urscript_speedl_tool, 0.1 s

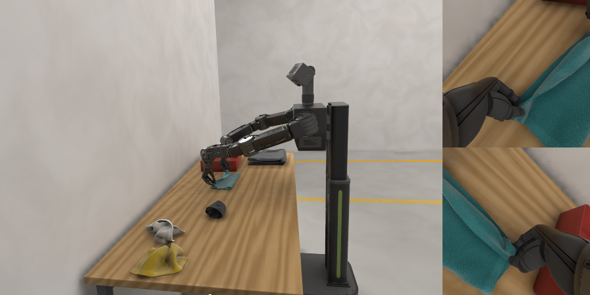R 12 636 2087, 49 86 -13, -83 50 23, 3, tips 12 33 103, 18 49 105, 3 49 104, -11 49 103, -24 50 93. L -81 637 1856, 50 86 -10, 75 -49 -44, 0, tips 13 -33 106, 19 -45 106, 4 -43 107, -10 -39 102, -23 -40 92. Base. Camera 676, -1 22 98, 100 6 0

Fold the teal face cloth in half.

speedl(in_tool([0.000, 0.000, 0.000, 0.00, 0.00, 0.00]), a=5) # right
rq_move(193) # right
set_thumb([-0.003, -0.022, -0.001]) # right
set_index([-0.001, 0.021, -0.004]) # right
set_middle([0.000, 0.019, 0.000]) # right
set_ring([0.003, 0.020, -0.002]) # right
set_little([0.010, 0.028, -0.005]) # right
speedl(in_tool([0.000, 0.000, 0.000, 0.00, 0.00, 0.00]), a=5) # left
rq_move(255) # left
set_thumb([0.000, 0.000, 0.000]) # left
set_index([0.000, 0.000, 0.000]) # left
set_middle([0.000, 0.000, 0.000]) # left
set_ring([0.000, 0.000, 0.000]) # left
set_little([0.000, 0.000, 0.000]) # left
set_base([0.000, 0.000, 0.00])
